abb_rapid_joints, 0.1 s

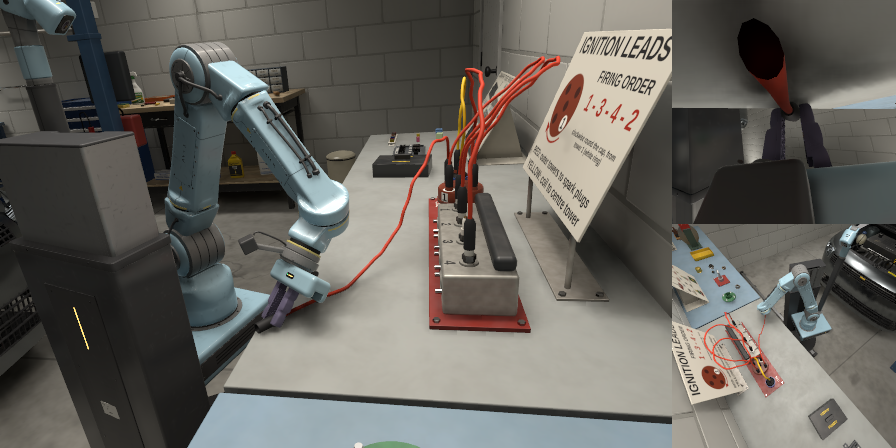R joints 100 18 3 123 -69 73 -65, -115 -346 17, -62 25 -74, -37 -93 -1, 16. Torso joints 301. Base. Camera -602 -761 409, 81 46 -37, 46 -88 -9
MoveAbsJ [100.4,18.2,2.8,122.6,-68.6,73.5,-64.7], vmax, fine, tool0;
g_MoveTo 15.7;
Set_torso [300.9];
Set_base [0.0,0.0,0.0];

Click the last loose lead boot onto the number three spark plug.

MoveAbsJ [100.7,16.5,3.0,121.6,-66.7,74.0,-66.1], vmax, fine, tool0;
g_MoveTo 0.0;
Set_base [-0.2,-0.1,0.0];
